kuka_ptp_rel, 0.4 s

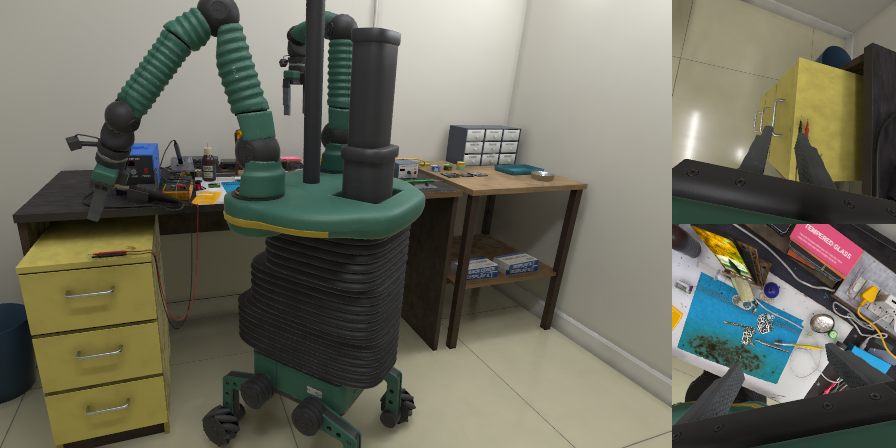R joints 13 -4 -17 100 -1 84 -29, 340 -363 1036, 0 0 -100, 0 -100 0, 110. L joints 7 10 -40 135 59 26 -51, 384 425 826, 44 8 -89, 66 -71 26, 32. Torso joints 484. Base. Camera -622 1009 1162, 46 -83 -32, -86 -50 4

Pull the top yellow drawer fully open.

R: PTP_REL {A1 0.01, A2 0.07, A3 -0.01, A4 -0.05, A5 0.02, A6 0.00, A7 -0.02}
L: PTP_REL {A1 10.77, A2 18.95, A3 8.25, A4 3.26, A5 49.29, A6 11.71, A7 -50.71}
L: GRIP(32.4)
